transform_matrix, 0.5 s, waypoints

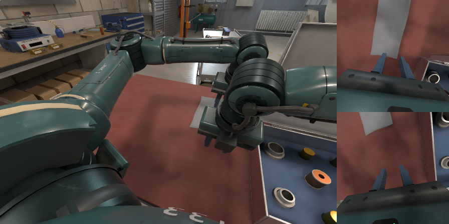R 337 115 122, 23 15 -96, 36 -93 -6, 36. L 506 180 122, 21 16 -96, 35 -93 -8, 36. Base. Head 43 40. Camera 91 58 418, 56 52 -64, 68 -73 0
right matrix: 0.906 0.358 0.225 0.337 0.332 -0.932 0.148 0.115 0.263 -0.059 -0.963 0.122; gripper: 0.036
left matrix: 0.912 0.350 0.214 0.506 0.321 -0.933 0.161 0.180 0.256 -0.078 -0.963 0.122; gripper: 0.036
base: 0.000 0.000 0.000
head: 0.751 0.699

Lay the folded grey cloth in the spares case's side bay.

right matrix: 0.893 0.361 0.268 0.519 0.336 -0.932 0.136 0.165 0.299 -0.031 -0.954 0.053
left matrix: 0.912 0.350 0.216 0.688 0.320 -0.934 0.161 0.226 0.258 -0.078 -0.963 0.054
head: 0.750 0.699
